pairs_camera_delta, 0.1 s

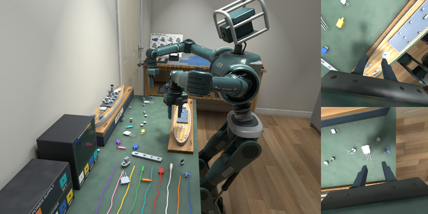R -58 -150 1592, -2 91 42, 4 -42 91, 42. L 72 45 1199, -3 90 43, 94 -12 31, 42. Base. Camera 655, 3 -91 -42

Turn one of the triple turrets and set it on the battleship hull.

R: position x=-29 y=+49 z=-4 rotation rx=+0.1 ry=-1.1 rz=-0.5 | L: position x=-23 y=+13 z=-57 rotation rx=-0.3 ry=-8.5 rz=-3.6 | base forward=+0 left=+0 turn_left=+0.0
